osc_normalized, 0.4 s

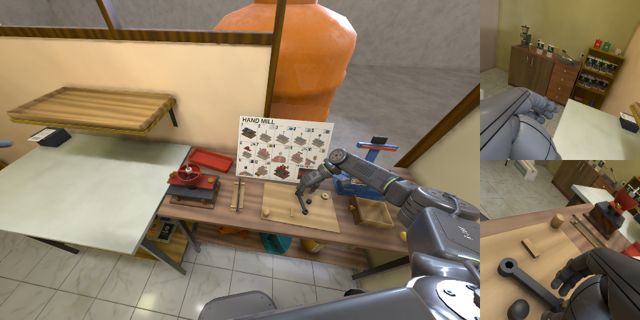R 476 -362 55, -7 1 -100, 4 100 0, 26, tips 13 20 104, 20 59 105, 5 58 105, -9 34 56, -18 33 50. L 398 420 482, 79 25 -56, 30 -95 0, 81, tips 13 10 103, 18 -89 104, 3 -89 105, -11 -90 102, -24 -88 86. Base. Head -9 46. Camera 132 -13 668, 69 -10 -72, -15 -99 0

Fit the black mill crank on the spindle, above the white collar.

[-0.057, 0.114, -0.130, -0.014, 0.005, -0.014, 0.35, 0.000, 0.000, 0.000, 0.000, 0.000, 0.000, 0.000, 0.000, 0.000, 0.000, 0.000, 0.000, 0.000, 0.000, 0.000, 0.000, 0.000, 0.000, 0.000, 0.000, 0.000, -1.00, 0.000, 0.000, 0.000, 0.000, 0.000, 0.000, 0.000, 0.000, 0.000, 0.000, 0.000, 0.000, 0.000, 0.000, 0.000, 0.000, 0.000, 0.000, 0.000, 0.000]
